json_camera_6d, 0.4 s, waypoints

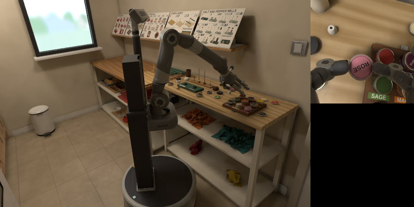R 577 -105 1523, 54 57 62, 65 18 -74, 38, tips 0 -34 158, 30 95 176, 0 27 161, -30 94 176. Base. Camera 675, -8 -90 -42
{"arm": {"position": [0.577, -0.105, 1.523], "rotation": [0.534, -0.799, 0.275, 0.652, 0.182, -0.736], "gripper": 0.038, "thumb": [0.000, -0.034, 0.158], "index": [0.030, 0.095, 0.176], "middle": [0.000, 0.027, 0.161], "ring": [-0.030, 0.094, 0.176]}, "base": [0.000, 0.000, 0.000]}

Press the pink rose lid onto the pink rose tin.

{"arm": {"position": [0.598, -0.035, 1.384], "rotation": [0.314, -0.848, 0.427, 0.859, 0.063, -0.507], "gripper": 0.023, "thumb": [0.000, -0.027, 0.156], "index": [0.030, 0.095, 0.176], "middle": [0.000, 0.014, 0.155], "ring": [-0.030, 0.095, 0.176]}, "base": [0.000, 0.000, 0.000]}
